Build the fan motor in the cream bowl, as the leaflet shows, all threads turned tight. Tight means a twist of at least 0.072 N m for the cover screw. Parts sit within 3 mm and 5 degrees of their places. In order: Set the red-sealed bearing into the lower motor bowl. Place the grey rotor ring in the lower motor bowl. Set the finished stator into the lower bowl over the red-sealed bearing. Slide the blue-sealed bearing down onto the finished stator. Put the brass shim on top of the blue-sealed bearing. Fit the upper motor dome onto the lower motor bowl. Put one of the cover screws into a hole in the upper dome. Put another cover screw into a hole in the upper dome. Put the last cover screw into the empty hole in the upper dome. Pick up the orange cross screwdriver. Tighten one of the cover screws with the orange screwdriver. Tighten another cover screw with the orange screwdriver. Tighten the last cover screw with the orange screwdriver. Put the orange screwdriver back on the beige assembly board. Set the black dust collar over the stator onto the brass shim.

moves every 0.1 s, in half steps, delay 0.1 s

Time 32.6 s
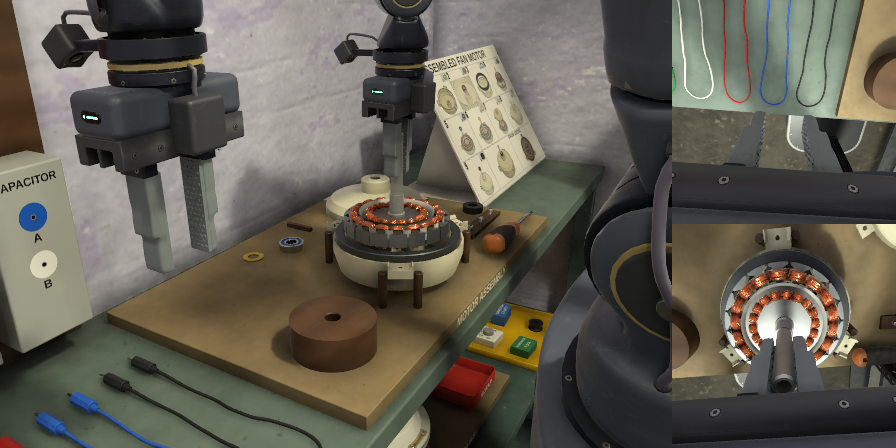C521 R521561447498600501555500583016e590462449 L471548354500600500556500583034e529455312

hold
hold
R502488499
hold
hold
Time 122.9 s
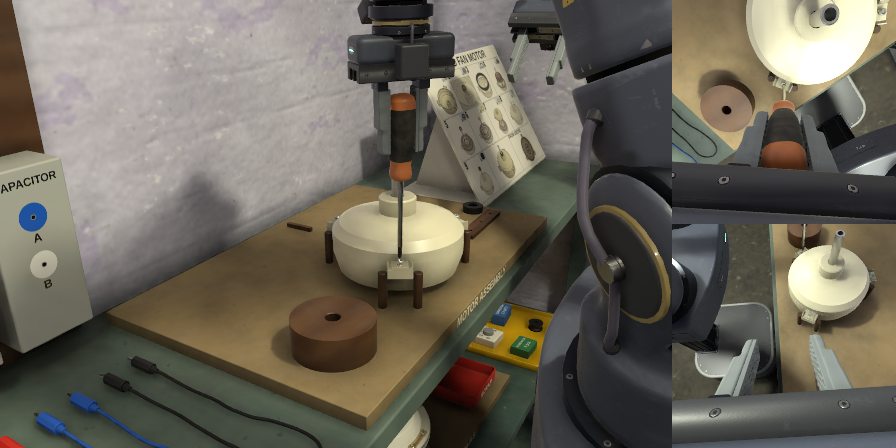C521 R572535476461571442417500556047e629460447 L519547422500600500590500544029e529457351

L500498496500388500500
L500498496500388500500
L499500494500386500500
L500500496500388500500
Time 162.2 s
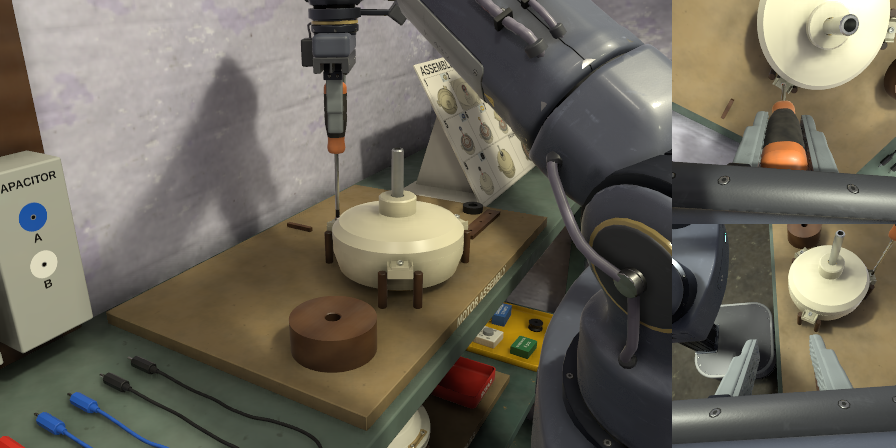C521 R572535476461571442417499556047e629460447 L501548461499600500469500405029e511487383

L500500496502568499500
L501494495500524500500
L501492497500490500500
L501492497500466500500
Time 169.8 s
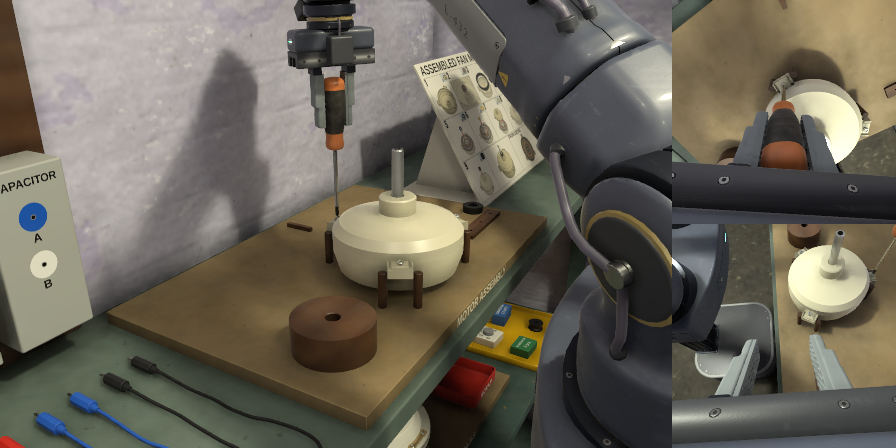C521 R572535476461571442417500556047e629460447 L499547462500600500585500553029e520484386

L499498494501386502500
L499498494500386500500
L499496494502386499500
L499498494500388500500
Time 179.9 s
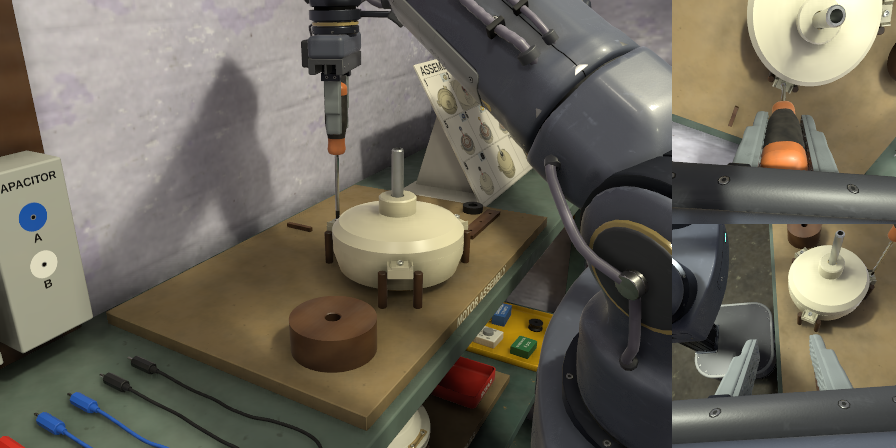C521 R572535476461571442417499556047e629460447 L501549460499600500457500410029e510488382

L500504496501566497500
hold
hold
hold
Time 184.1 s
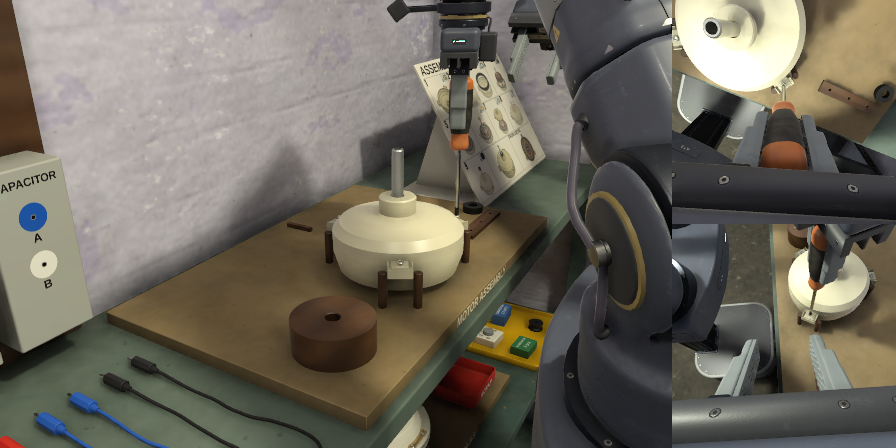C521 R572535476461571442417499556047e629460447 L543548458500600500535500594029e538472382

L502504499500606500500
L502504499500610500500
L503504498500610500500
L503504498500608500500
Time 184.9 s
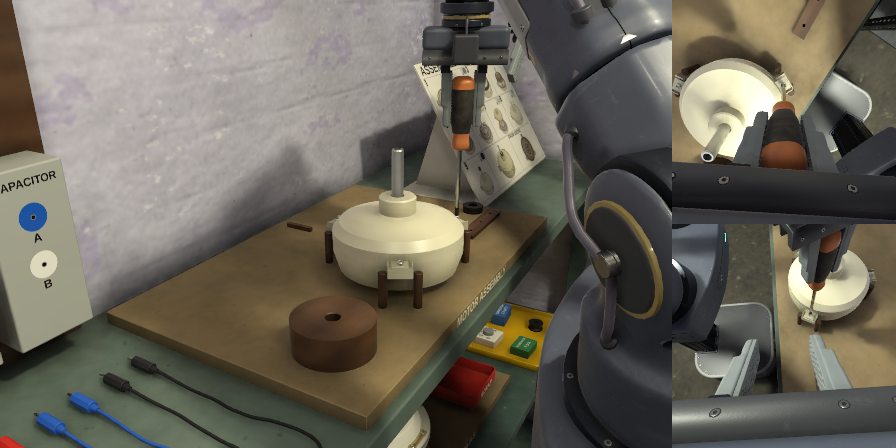C521 R572535476461571442417499556047e629460447 L544548459500600500593500464029e528476383

L501504495500610500500
L501504495500610500500
L501504495500610500500
L501504495500610500500
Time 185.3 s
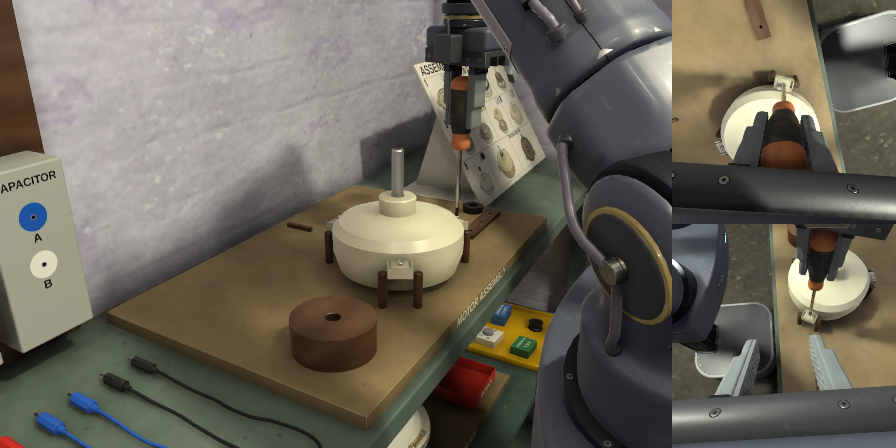C521 R572535476461571442417499556047e629460447 L545548458500600500549500413029e524479383

L499504494500612500500
L499504494500612500500
L499504494500612500500
L499504494500602500500
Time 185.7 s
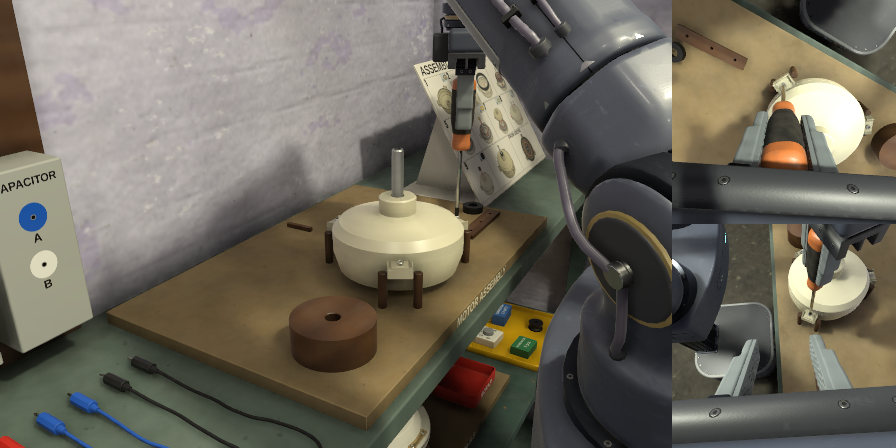C521 R572535476461571442417499556047e629460447 L545548458500600500461500408029e519482384

L498498497500566500500
L498492497500522500500
L501490497502488499500
L501490497502466499500e502498499
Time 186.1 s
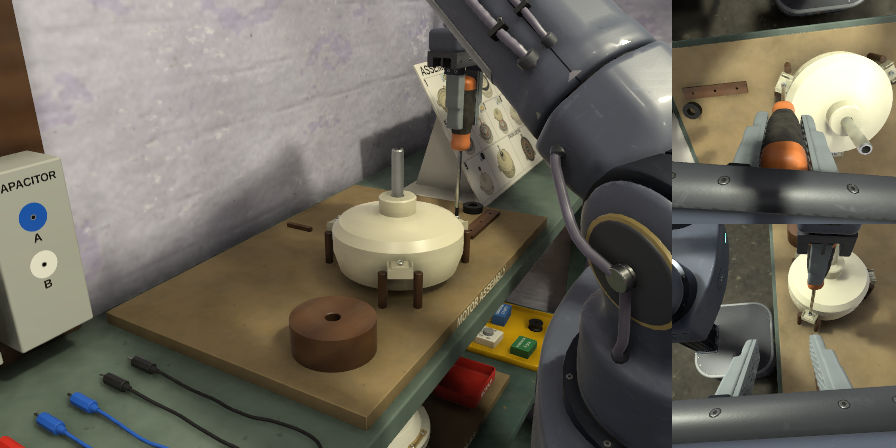C521 R572535476461571442417500556047e629460447 L544547457500600500431500428029e518483384

L503494498500434500500e508496502
L502496499500404500500
L503496501500390500500
L503496501500388500500
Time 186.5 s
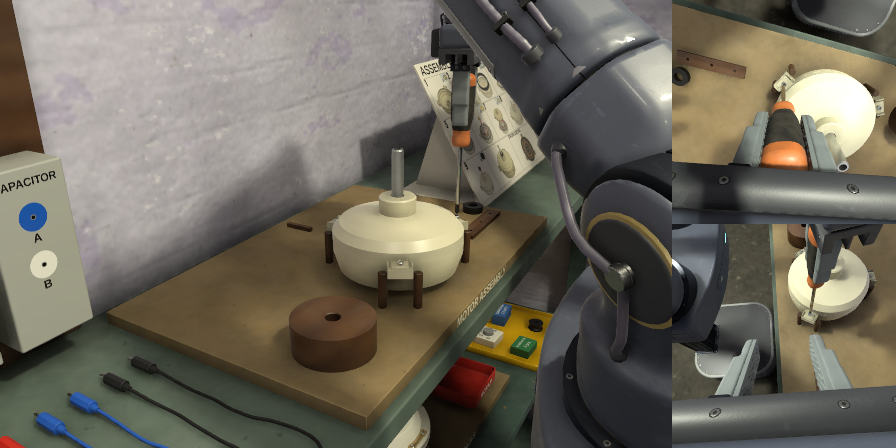C521 R572535476461571442417500556047e629460447 L545546458500600500479500402029e521481383

L500496500500390500500
L499498498500390500500
L498498501500386500500
L498498501500386500500
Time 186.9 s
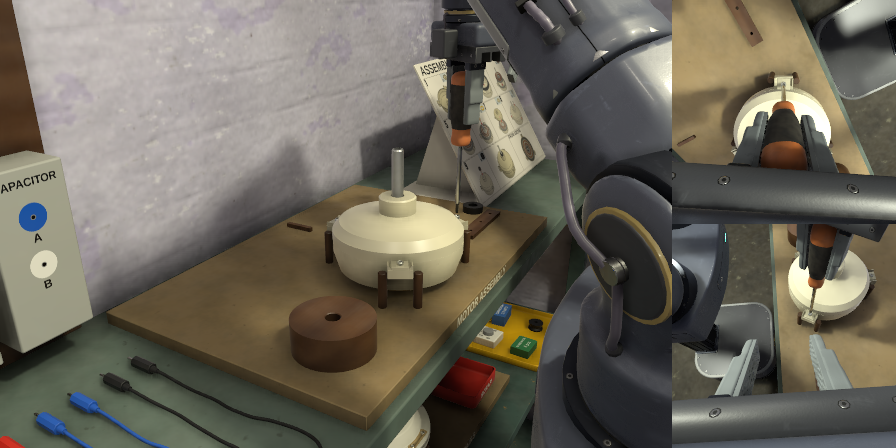C521 R572535476461571442417500556047e629460447 L545546458500600500557500418029e526477383

L499498498500386500500
L498498497500388500500
L498498497500390500500e518492499
L496498498501388502500
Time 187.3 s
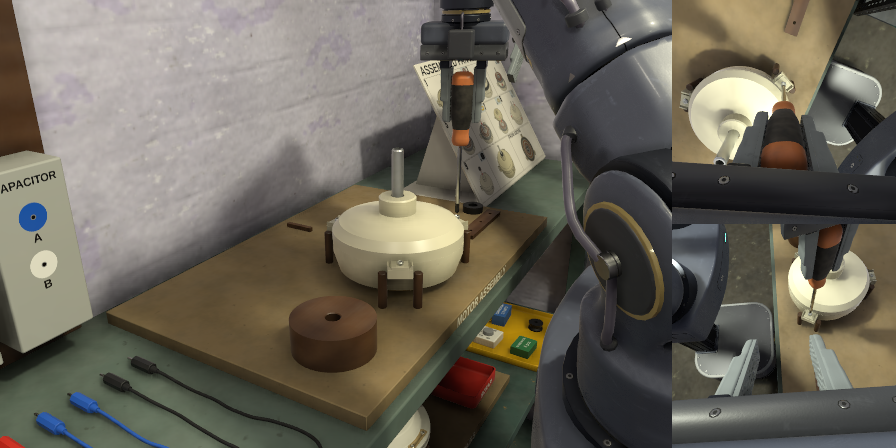C521 R572535476461571442417500556047e629460447 L544546459500600500599500487029e531475382

L496498498501386502500
L498498497500388500500
L499498494502388499500
L499498494502386499500
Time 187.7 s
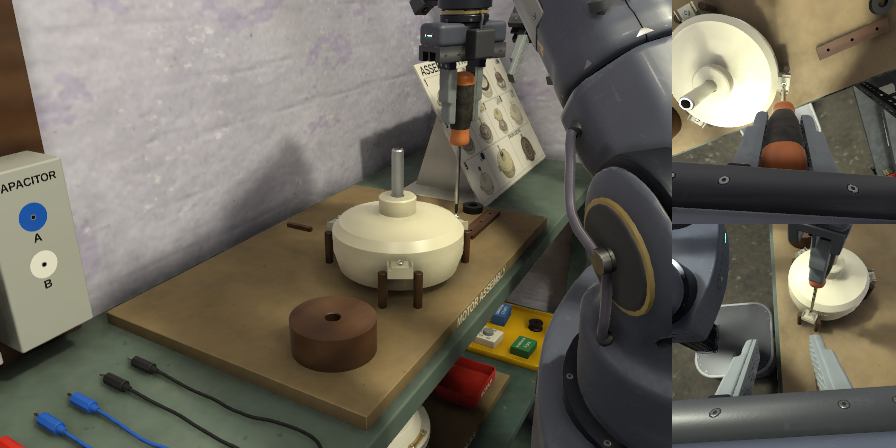C521 R572535476461571442417500556047e629460447 L543546459500600500576500565029e536472382

L499498494500390500500
L500498496500388500500
L501496495500386500500
L500496493500388500500
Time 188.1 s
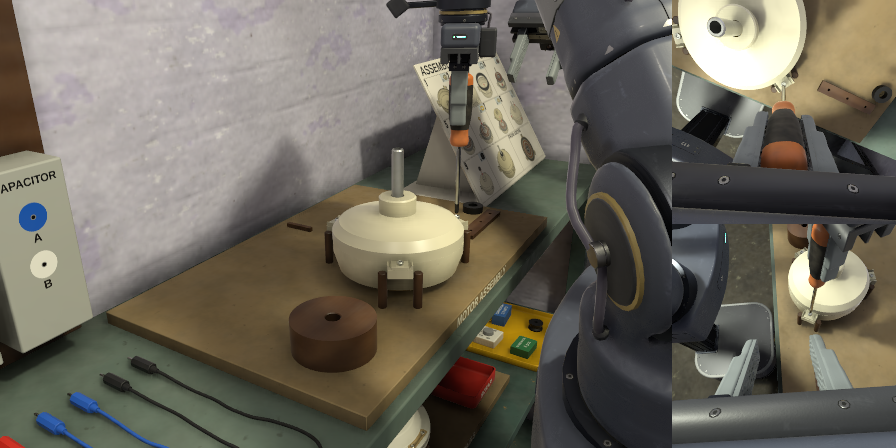C521 R572535476461571442417500556047e629460447 L543546458500600500504500600029e542470381

L500498493500388500500
L501498495500396500500e522496501
L502498496501436502500
L500498496501476502500
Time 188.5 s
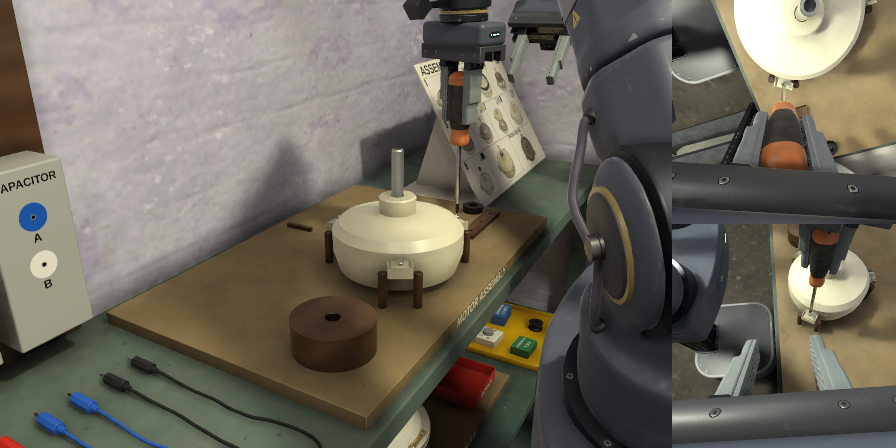C521 R572535476461571442417500556047e629460447 L543546458500600500433500574029e547469381

L500498496500496500500
L501498497
hold
L501502497
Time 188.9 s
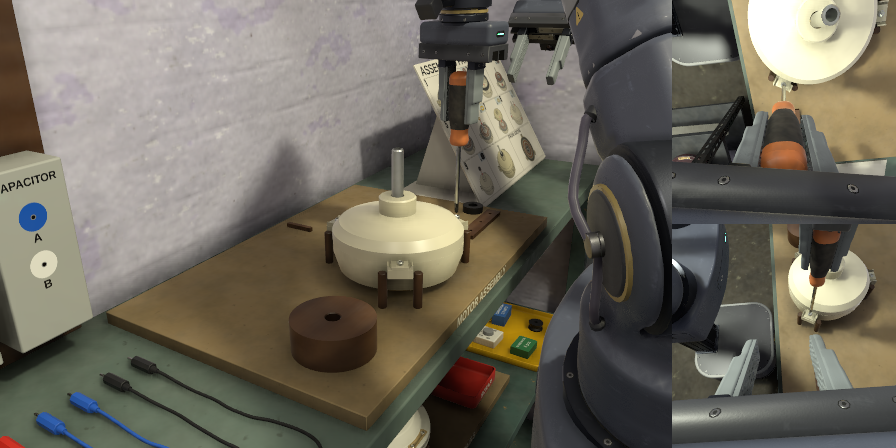C521 R572535476461571442417500556047e629460447 L543546457500600500430500571029e547469381

L501504497
L501508497
L501512497500502500500
L501508497500514500500
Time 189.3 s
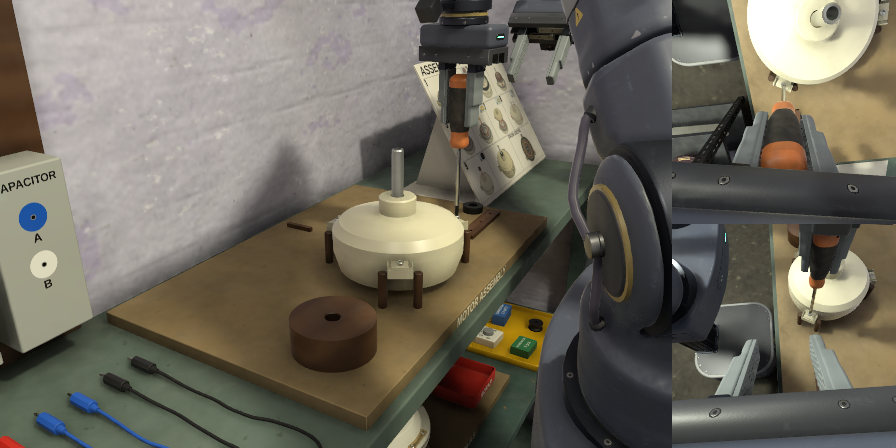C521 R572535476461571442417500556047e629460447 L543548458500600500430500571029e547470381

L499504498500534500500
L499506498500568500500
L497506499500596500500
L500506500500610500500
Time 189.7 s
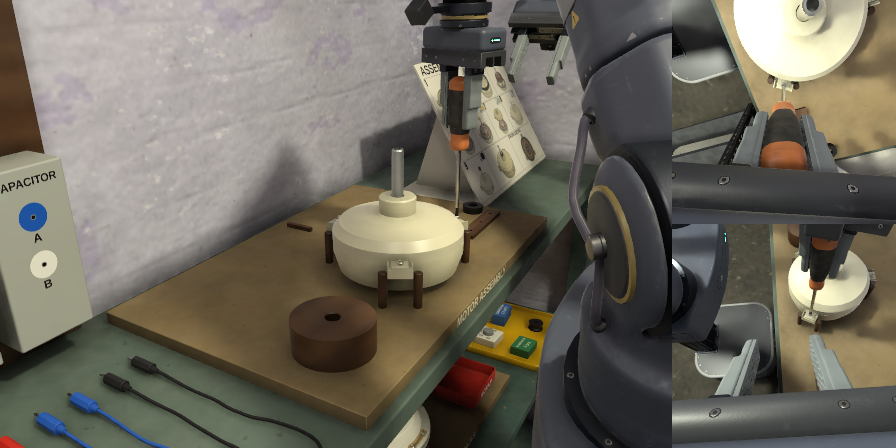C521 R572535476461571442417499556047e629460447 L543548458500600500459500591029e543470382

L500506500500614500500
L500506500500616500500
L500506500500614500500
L501506502500614500500
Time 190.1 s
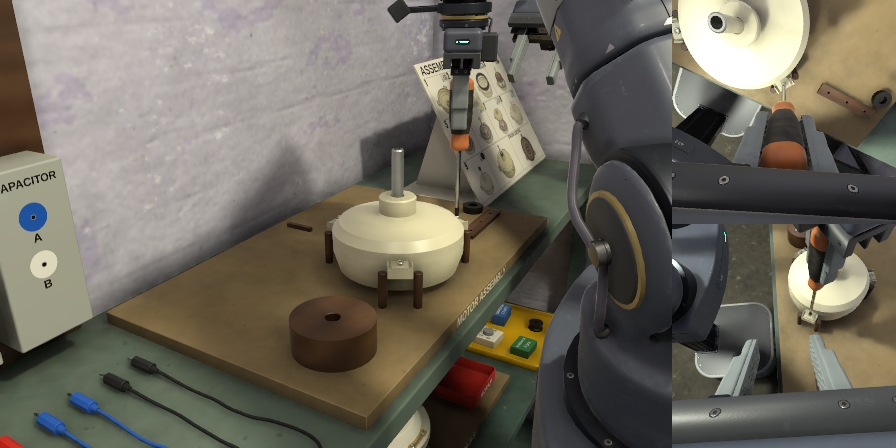C521 R572535476461571442417499556047e629460447 L543548458500600500539500592029e537472382

L503506501500614500500
L502506499502614499500
L503506498502616499500
L503506498502612499500e468518505
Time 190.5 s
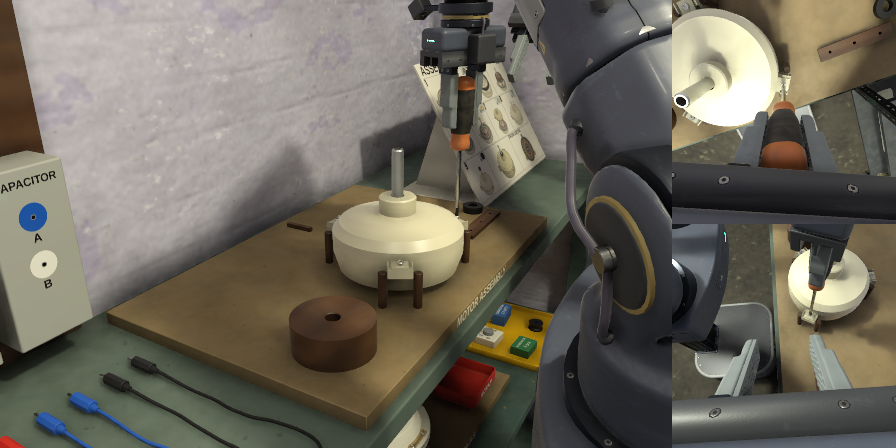C521 R572535476461571442417499556047e629460447 L544548459500600500594500533029e532474383

L503506498500616500500
L503506498500614500500
L502506496502614499500
L501506495502616499500
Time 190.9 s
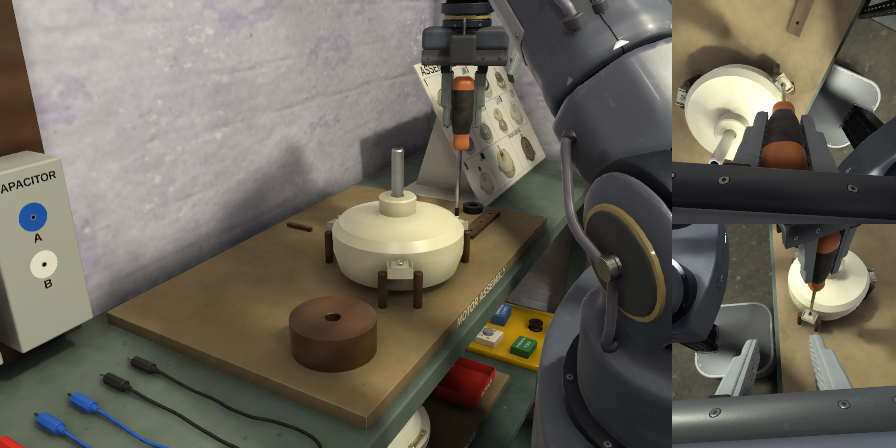C521 R572535476461571442417499556047e629460447 L545548459499600499588500453029e527477383

L501506495501616497500
L501506495500612500500
L501506495500614500500
L500506493502616499500
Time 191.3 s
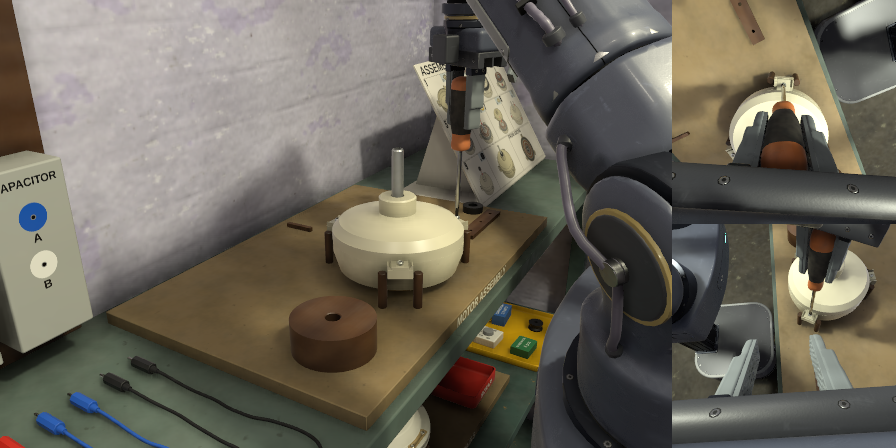C521 R572535476461571442417499556047e629460447 L545548458499600500525500403029e522480384

L499506494501616497500e470522504
L499506494500614500500
L500504496500608500500
L500498496500570500500
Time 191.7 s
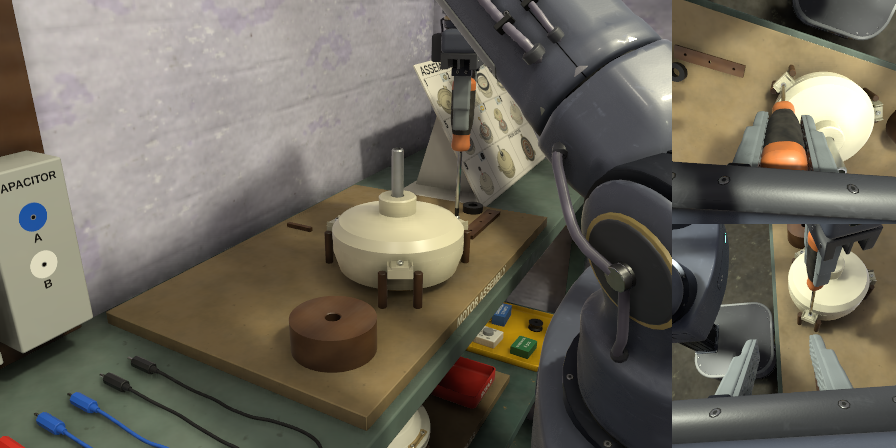C521 R572535476461571442417499556047e629460447 L545548457499600500445500417029e518483384

L500492496501522497500
L501490497501490497500
L501492497500466500500
L502496499500432500500
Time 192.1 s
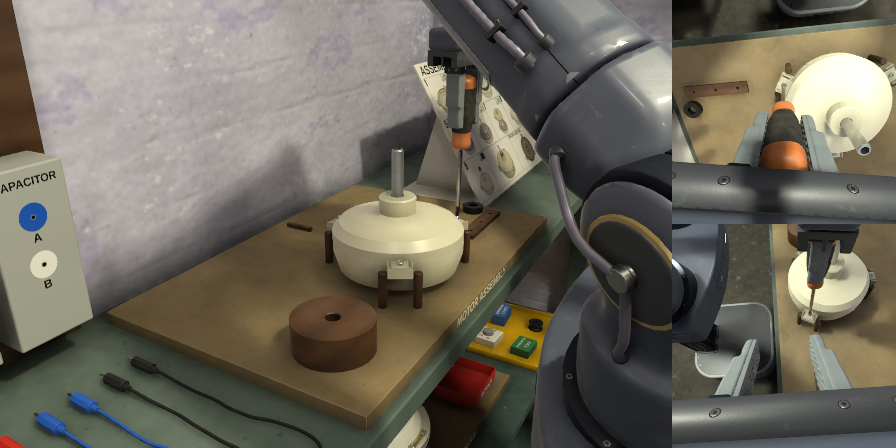C521 R572535476461571442417500556047e629460447 L545547457501600500432500426029e517483384

L503496501500404500500e514490501
L503496501500390500500
L502496499500388500500
L500496500501388502500
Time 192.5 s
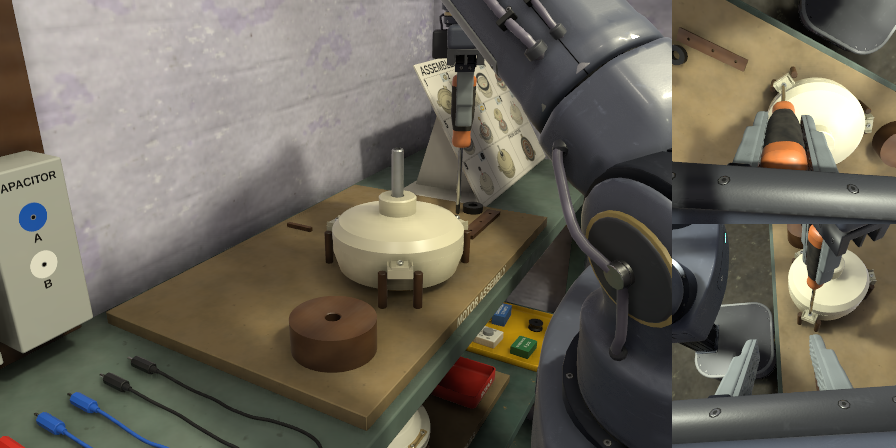C521 R572535476461571442417500556047e629460447 L545547458500600500499500400029e521480383

L500498500500388500500
L498498501500388500500
L498498501500388500500
L497498499500386500500
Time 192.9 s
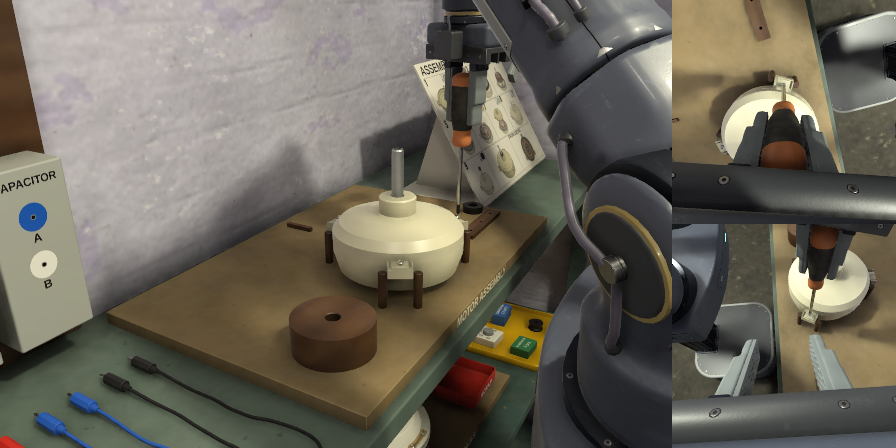C521 R572535476461571442417500556047e629460447 L545547459500600500573500432029e527477383

L497498499500388500500e518492499
L497498499500388500500
L496498498500388500500
L497498495500386500500
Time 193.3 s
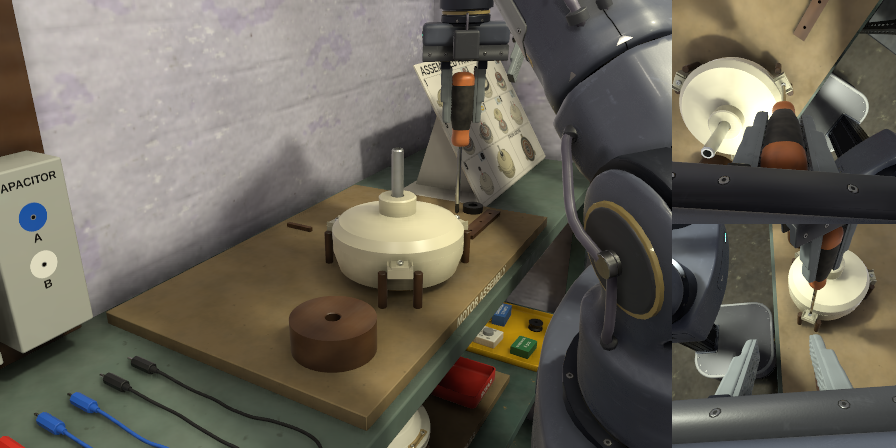C521 R572535476461571442417500556047e629460447 L544547459500600500600500508029e531475383

L497498495500388500500
L497498495500386500500
L497498495500388500500
L499498494501388502500
